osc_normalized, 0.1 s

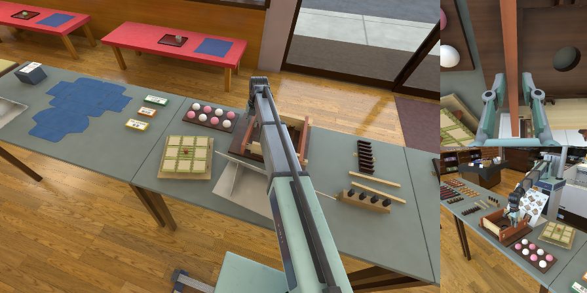R 788 293 102, 0 0 -100, -1 -100 0, 27. Base. Camera 25 195 886, 57 20 -79, 33 -94 0

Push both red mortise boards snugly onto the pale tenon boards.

[-0.002, -0.090, 0.030, 0.000, 0.000, 0.000, 0.45, 0.000, 0.000, 0.000]
